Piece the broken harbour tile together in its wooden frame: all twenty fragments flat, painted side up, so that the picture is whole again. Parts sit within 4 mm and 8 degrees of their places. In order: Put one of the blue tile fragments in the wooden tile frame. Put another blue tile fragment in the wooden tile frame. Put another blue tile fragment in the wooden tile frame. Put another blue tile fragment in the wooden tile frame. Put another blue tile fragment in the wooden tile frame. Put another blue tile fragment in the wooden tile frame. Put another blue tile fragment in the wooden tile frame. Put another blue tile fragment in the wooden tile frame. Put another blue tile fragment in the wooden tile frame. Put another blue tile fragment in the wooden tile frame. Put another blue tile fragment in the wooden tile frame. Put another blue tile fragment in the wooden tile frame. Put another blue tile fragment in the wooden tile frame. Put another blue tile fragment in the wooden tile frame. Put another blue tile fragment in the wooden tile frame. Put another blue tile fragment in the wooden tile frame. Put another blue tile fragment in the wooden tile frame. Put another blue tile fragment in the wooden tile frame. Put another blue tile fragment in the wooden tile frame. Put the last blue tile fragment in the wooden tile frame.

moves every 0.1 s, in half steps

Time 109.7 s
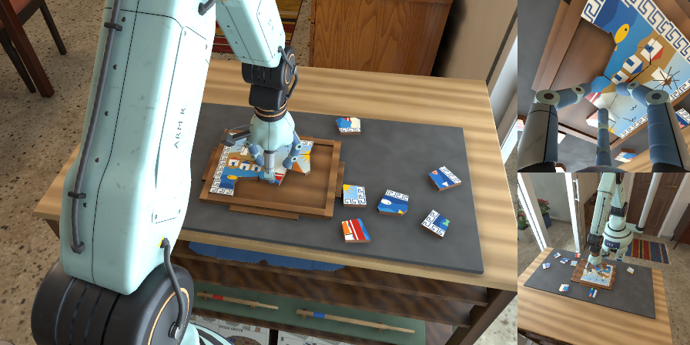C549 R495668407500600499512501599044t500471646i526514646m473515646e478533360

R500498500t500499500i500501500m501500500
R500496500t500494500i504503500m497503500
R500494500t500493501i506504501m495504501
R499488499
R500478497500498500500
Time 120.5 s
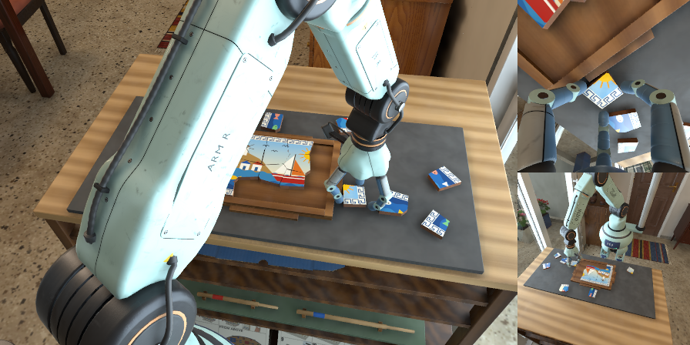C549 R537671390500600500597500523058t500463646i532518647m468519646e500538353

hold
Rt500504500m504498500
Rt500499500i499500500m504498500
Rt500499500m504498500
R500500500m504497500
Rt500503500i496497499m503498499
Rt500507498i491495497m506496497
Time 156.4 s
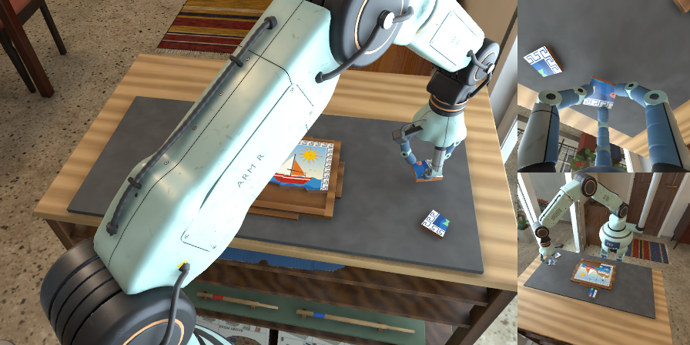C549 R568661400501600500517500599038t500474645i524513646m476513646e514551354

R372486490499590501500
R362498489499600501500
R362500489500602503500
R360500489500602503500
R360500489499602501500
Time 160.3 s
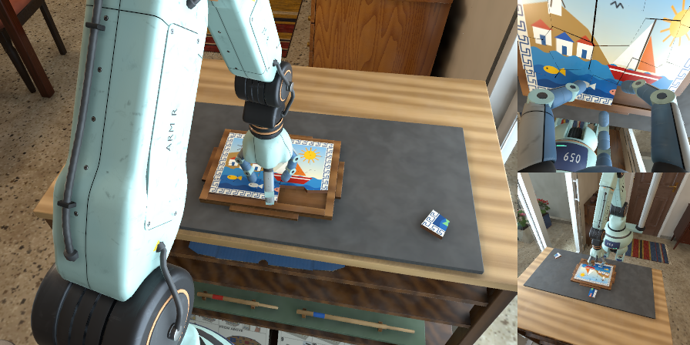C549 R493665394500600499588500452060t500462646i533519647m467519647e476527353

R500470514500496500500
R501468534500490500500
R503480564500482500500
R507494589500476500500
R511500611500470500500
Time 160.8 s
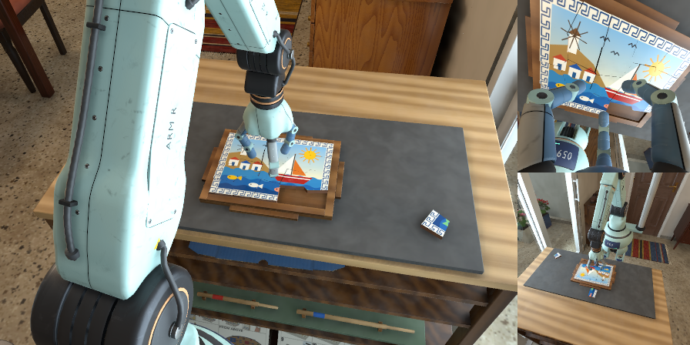C549 R494660409500600499594499466061t500462646i533519647m467519647e475529355

R510500624501466501500
R510500630501464501500
R507502627500464500500
R506508610501470499500
R506516590503476500500
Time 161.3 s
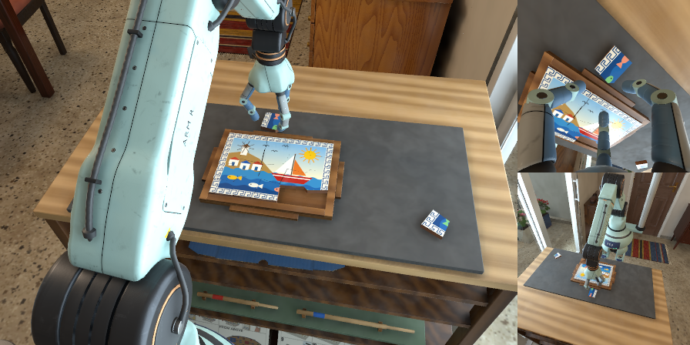C549 R496662442500600499600500496061t500462646i533519647m467519647e477546372

R505524559503484500500
R504530534503490500500
R502532516
R502530504
R500526500
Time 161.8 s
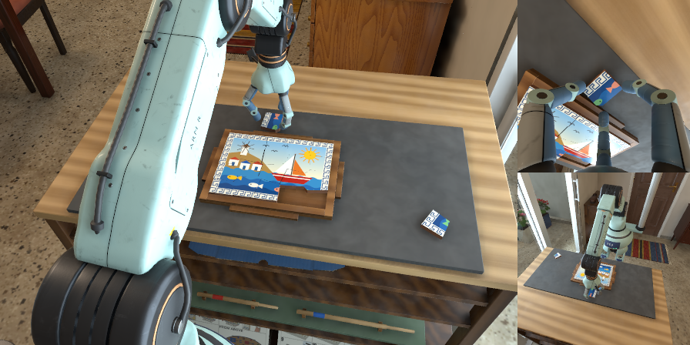C549 R496669448500600499600500502061t500462646i533519647m467519647e478556379

R500520500
R500510500
hold
hold
Rt500504500i495497500m504497500
hold
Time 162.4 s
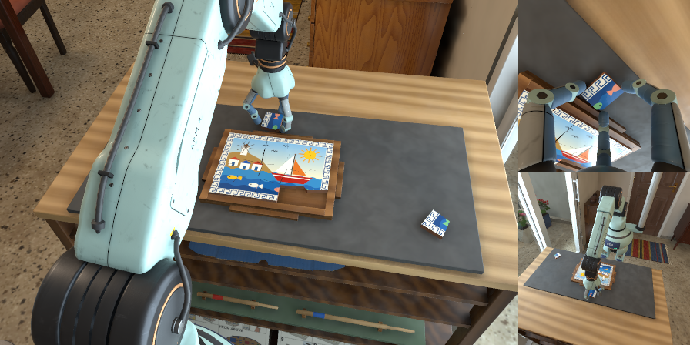C549 R496671448500600500600500502059t500462646i532519647m468519647e478557379

Rt500505500m504498500
Rt500504500m504498500
Rt500504500i500500499m504498500
Rt500501500i497498499m502499500
Rt500504499i493496498m505497498
Rt500505498i492495498m507496497
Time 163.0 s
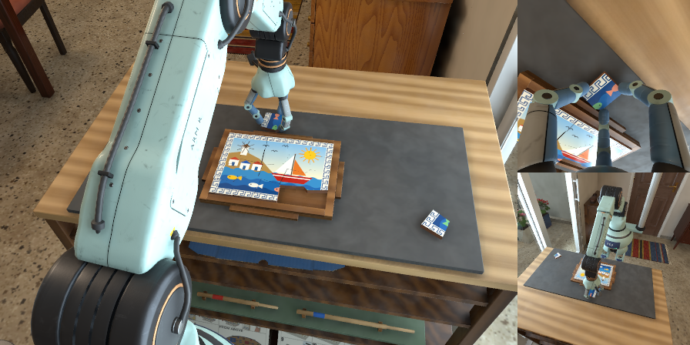C549 R496671448500600500600500502048t500468646i528516646m473516646e478557379

Rt500506498i492496498m507495497
Ri493496499m506496499
Rt500504499i493496498m507496498
Ri492496498m508496498
Rt500505499i491495497m509495497
R499502499i490495497m510495497
R499500499
R500500500
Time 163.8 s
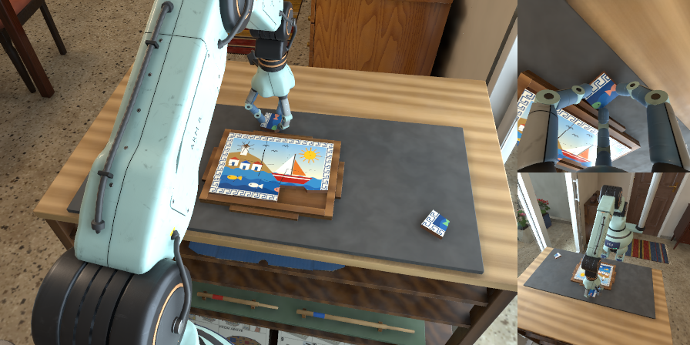C549 R496671448500600500600500502042t500471645i525514646m474514646e478557379

R500498500
hold
R500496500
R500496500
R500496500
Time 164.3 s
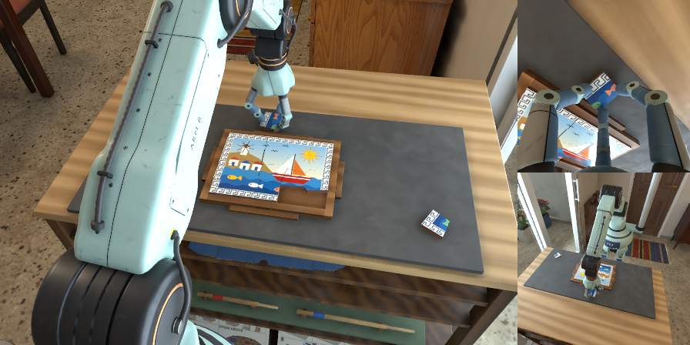C549 R496670448500600500600500502042t500471646i525514646m474514646e478557379

R500492500
R500484497500498500500
R501476487500488500500
R503468470500476500500
R508464447500458500500
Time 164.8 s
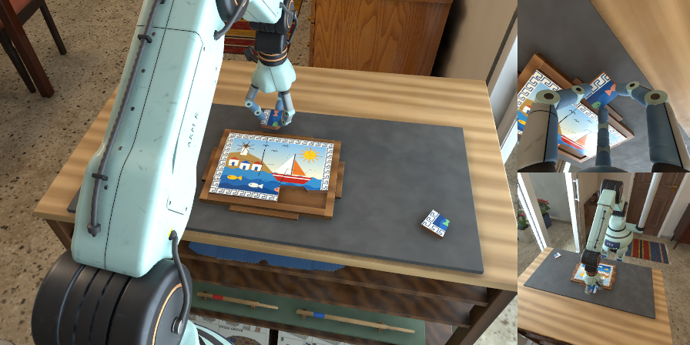C549 R497664444500600500599500515042t500471646i525514646m474514646e478552376

R510466425500440500500
R513480408500426500500
R514494398497418500500
R514500392497412500500
R514500392497412500500
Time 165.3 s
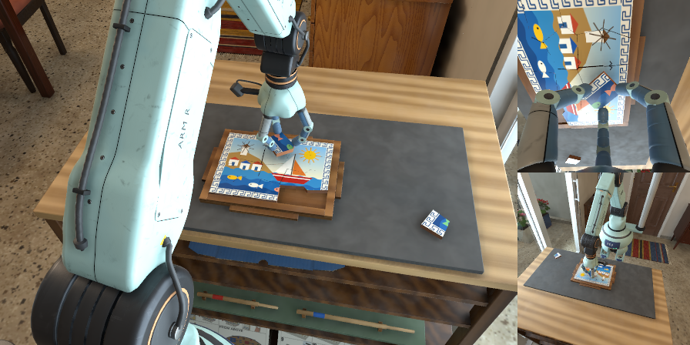C549 R501661418500600500563500578042t500471646i525514646m474514646e479536362

R513500389499410499500
R514500392500412500500
R513500405499424501500
R510502425497438500500
R507508449497456500500
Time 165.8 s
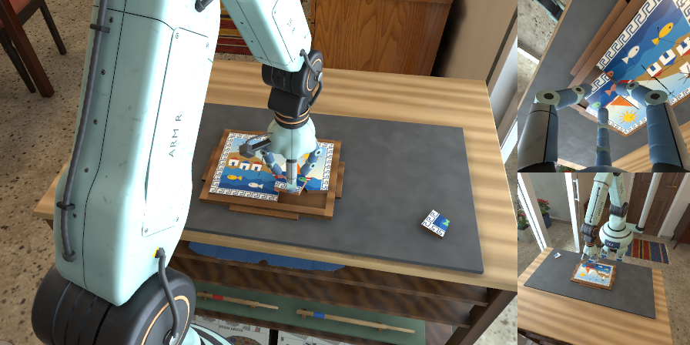C549 R504661393500600500499500600042t500471646i525514646m474514646e480526350

R503514473499476499500
R502518489499490499500
R501518496
R500510500
R500504500500500500500
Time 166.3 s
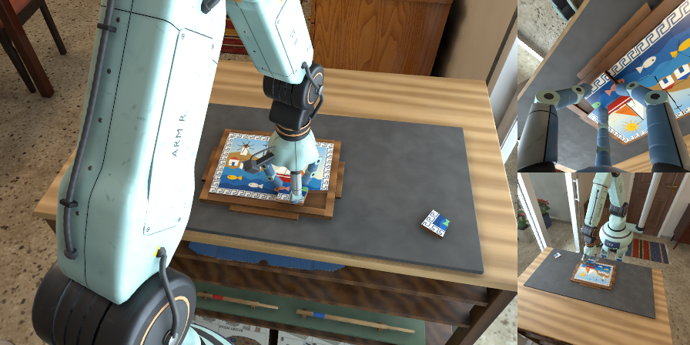C549 R504665390500600500491500600042t500471646i525514646m474514646e481527351

R500500500
hold
hold
R500502503500496500500t500504499i492496497m508496497
R499504504500494500500i493497498m508497498
R500506503i494497498m507497498
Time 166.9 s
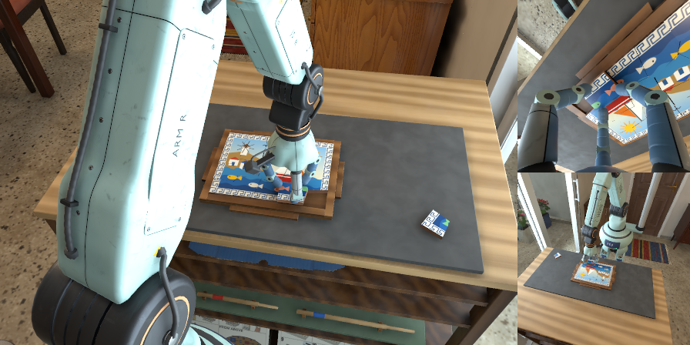C549 R504665391500600500489500599042t500471646i525514646m474514646e481527351

R500508500t500503499
R499506504m506498498
R497504509
R499504507i495498498
R500504503
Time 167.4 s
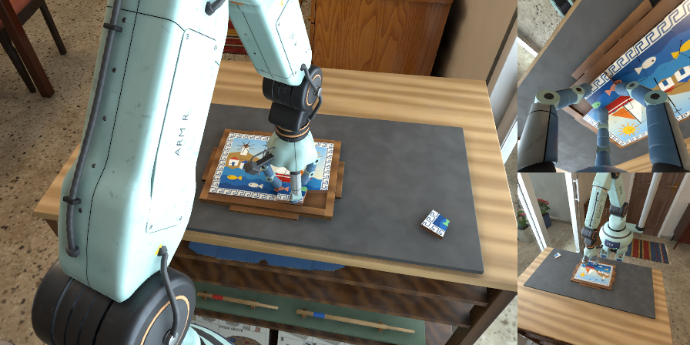C549 R504667392500600500489500599042t500471646i525514646m474514646e482529353

R500506500
R500506500t500502499
hold
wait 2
Ri496499499m505498499
Rt500498500i500501499m501501499
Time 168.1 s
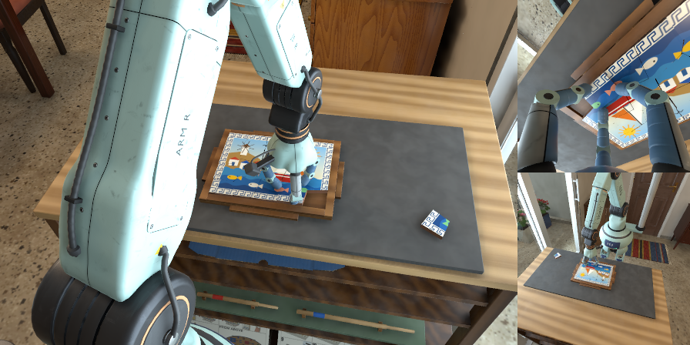C549 R504668392500600500489500599042t500471645i525514646m474514646e482529353

R500498500t500494501i504503500m496503500
R500494500t500493501i506504501m495504500
R500486500
R501478499
R515470495500504500500
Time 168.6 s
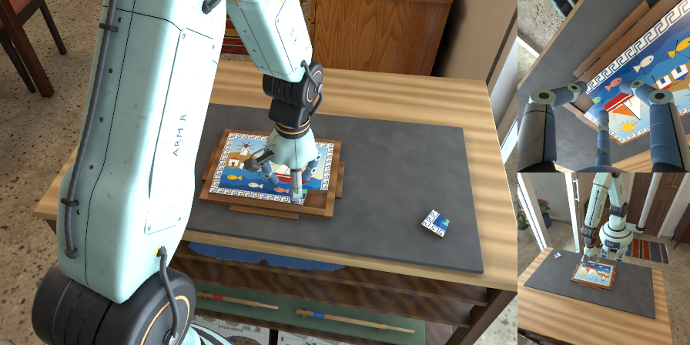C549 R505664392500600500489500599055t500464646i531518647m469518646e481528352

R535468489500508500500
R563480480500514500500
R587494475500520500500
R609500468500526500500
R623500462500530500500
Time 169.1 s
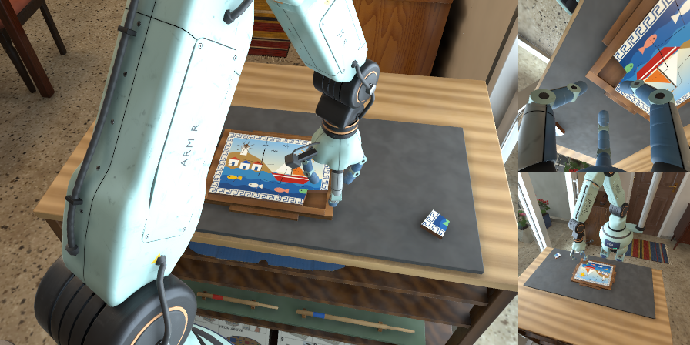C549 R526660386499600500507500600056t500464646i531518647m469518646e489527347

R626500459499530499500
R629500459499530499500
R627500461499530499500
R628500461499530499500
R611506467500526497500
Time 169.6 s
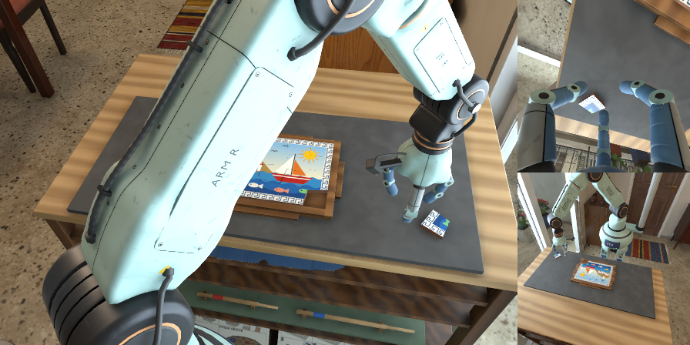C549 R561661375499600499534501594056t500464646i531518647m469518646e506535343

R588516473500520497500
R560524483500514497500
R534530490500508497500
R514532497
R504532498500502500500
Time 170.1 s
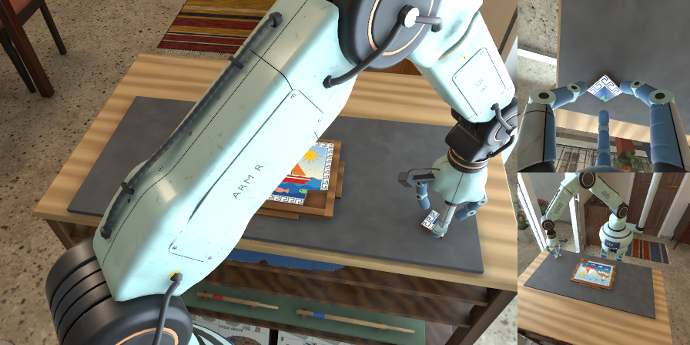C549 R572668372500600500543501590056t500464646i531518647m469518646e516544342

R500526500
R500520500
hold
hold
hold
R500500503t500505500i495497500m504498500
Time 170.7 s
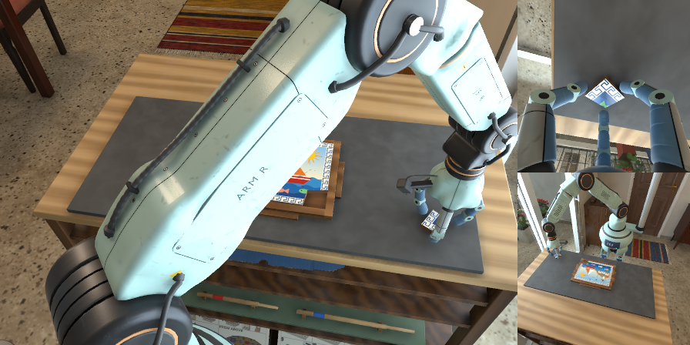C549 R572671372500600500543501590056t500464646i531518647m469518646e518546343

hold
R501502501t500505500i495497500
Rt500505500i495497500m504498500
R500500500t500504500i495497500m503498500
R500498500t500505500i495497499m503498500
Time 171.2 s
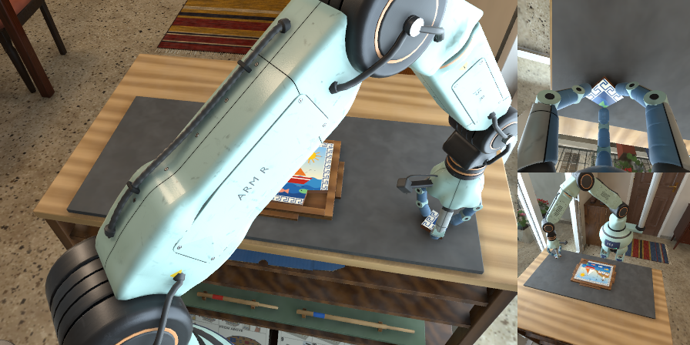C549 R573671372499600500543501590042t500471647i525514647m474515646e518547344

R500498500t500501500i497499499m501499500
R500498500t500504498i494497497m505497498
R500498500t500505498i493496497m507496497
R500496500i493496498m507496498
Rt500504499i493497498
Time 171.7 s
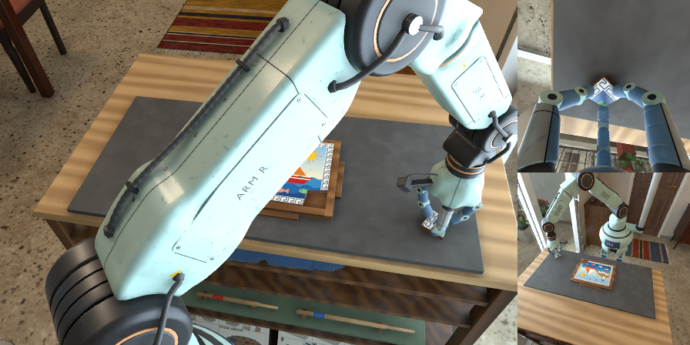C549 R573671372499600500543501590033t500476645i521511645m477512645e518546343

R500496500m505498499
hold
R500496500
R500490500
R499484501500498500500
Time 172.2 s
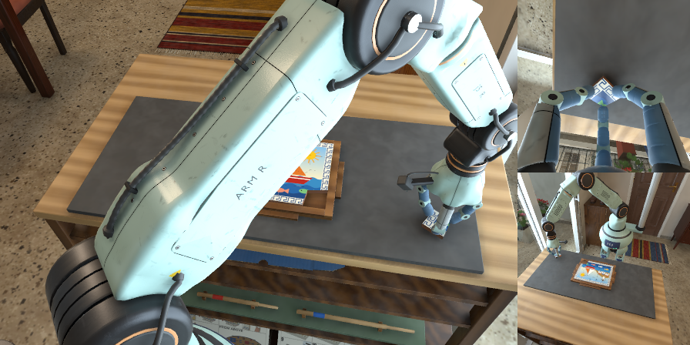C549 R573669372499600500543501590033t500476645i520511646m477512646e517545343

R489476503500488500500
R476470508500474500500
R456466511500454500500
R440466517500436500500
R426478521500422500500i494497497m506497497
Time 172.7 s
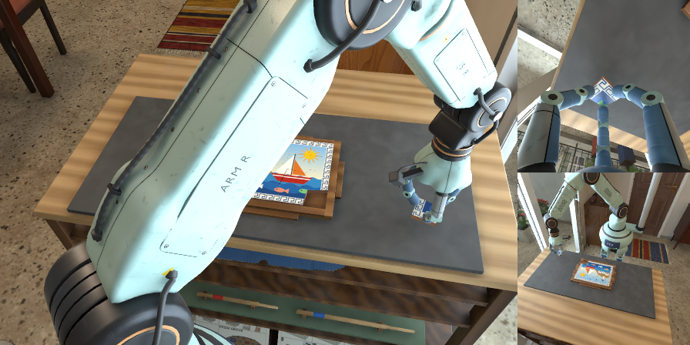C549 R564661374500600500512500599033t500476645i520511646m477512646e509538343

R417492524500410500500t500504499i493496497m508497497
R413500525499404501500i492496497m509496497
R413502525499404501500t500505498i491496496
R413500525500406500500
R412500524500404500500m509496496
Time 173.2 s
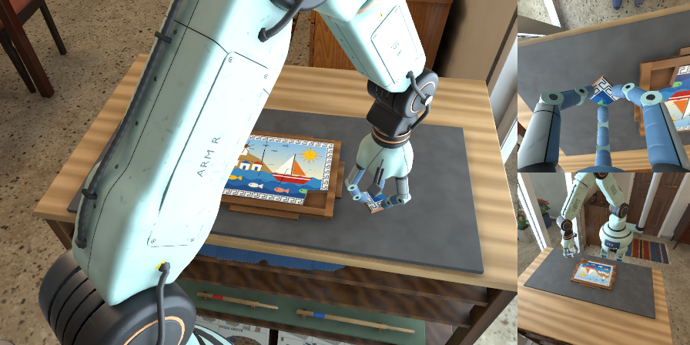C549 R541660381500600499431501572032t500476645i520511646m477512646e497530345

R412500524500404500500
R414500524499408501500
R427500519500420503500
R443502517501436501500
R459508511500456500500
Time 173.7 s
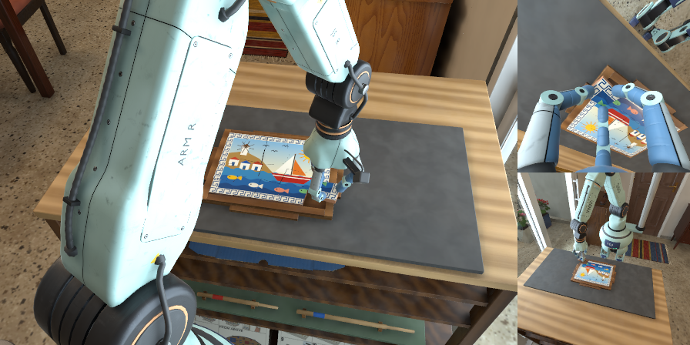C549 R520661387500600500400500502032t500476645i520511646m477512646e487527347

R478516506499474501500
R492518503500488503500t500504498i493497497m508497497
R497518500t500502499i495498498m506498498
R500510500
hold
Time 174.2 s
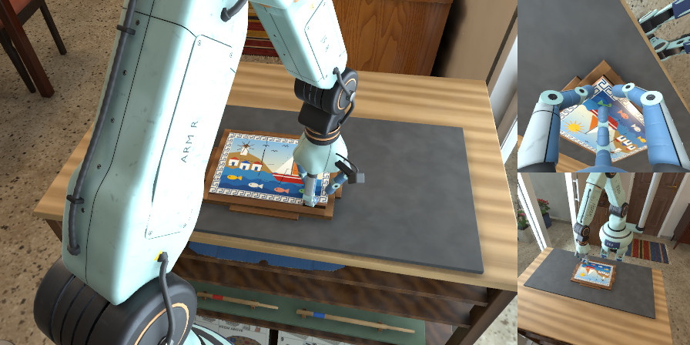C549 R516665387500600499401499489033t500476645i520511646m477512646e487529350

hold
hold
R499502499m505498498
R497504497t500501500i496498499m504499499
R497506497i496499499
R499508499i497499499
